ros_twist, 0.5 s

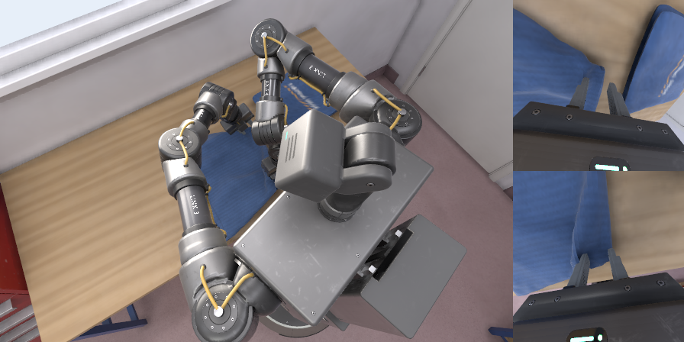R 284 -146 63, 0 0 -100, -27 -96 0, 35. L 495 -209 63, -10 -37 -92, -25 -89 39, 34. Base. Camera 39 202 1021, 29 -29 -91, -73 -68 -2

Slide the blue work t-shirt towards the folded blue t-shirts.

right_twist: {linear: {x: 0.033, y: 0.089, z: 0.055}, angular: {x: 0.05, y: -0.02, z: 0.00}}
right_gripper: {position: 0.038}
left_twist: {linear: {x: 0.027, y: 0.079, z: 0.058}, angular: {x: 0.16, y: -0.05, z: 0.01}}
left_gripper: {position: 0.037}
cmd_vel: {linear: {x: 0.000, y: 0.000}, angular: {z: 0.000}}
